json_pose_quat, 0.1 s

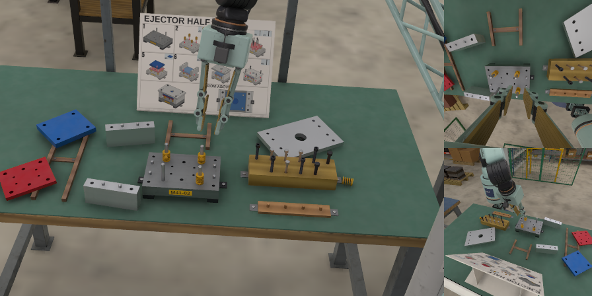R 587 585 184, -33 14 -93, -16 -98 -8, 33. Base. Camera -619 559 1069, 78 -1 -63, 3 -100 5
{"arm": {"position": [0.587, 0.585, 0.184], "rotation": [0.056, -0.980, 0.073, 0.174], "gripper": 0.033}, "base": [0.000, 0.000, 0.000]}

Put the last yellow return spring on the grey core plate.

{"arm": {"position": [0.586, 0.529, 0.178], "rotation": [0.082, -0.960, 0.146, 0.224]}}
